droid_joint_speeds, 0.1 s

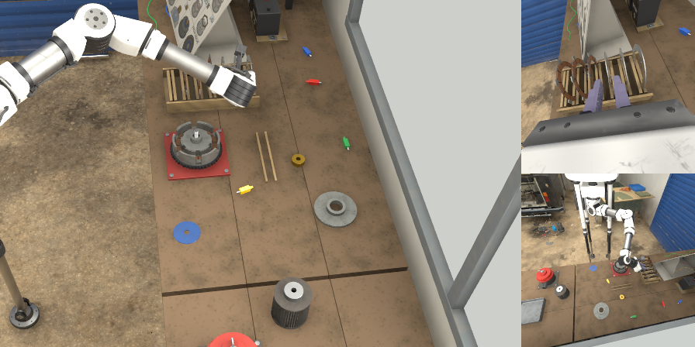R joints -55 98 115 75 125 96 -121, 779 400 925, -12 82 -56, 99 14 -1, 20. Torso joints 660. Base. Camera 758 -1023 2274, 6 63 -78, 100 -2 6

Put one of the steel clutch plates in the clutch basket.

[-0.02, -0.01, 0.00, 0.00, 0.00, -0.01, -0.02, 0.87, 0.000, 0.000, 0.000, 0.00]
